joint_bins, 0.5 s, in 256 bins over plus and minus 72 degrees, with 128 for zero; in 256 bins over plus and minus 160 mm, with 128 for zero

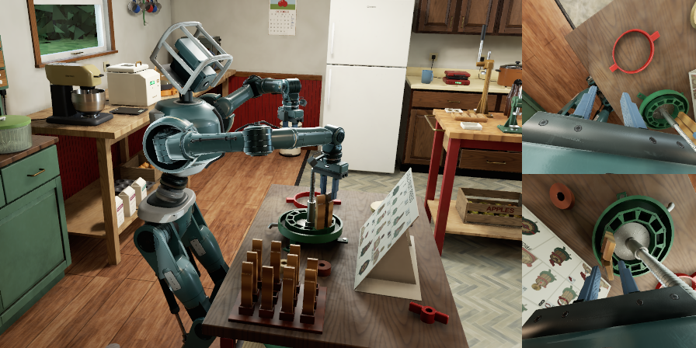R joints 102 15 -104 69 -75 84 -9, 550 -71 191, 0 0 -100, -87 50 0, 32. L joints 127 68 -108 120 -70 98 -81, 360 289 282, 1 0 -100, 74 -68 1, 44. Torso joints 412. Base. Camera 616 -1592 799, -18 92 -34, 98 20 2

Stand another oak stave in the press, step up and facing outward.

135 153 127 147 128 131 145 74 128 128 128 128 128 128 128 101 128 128 128 128
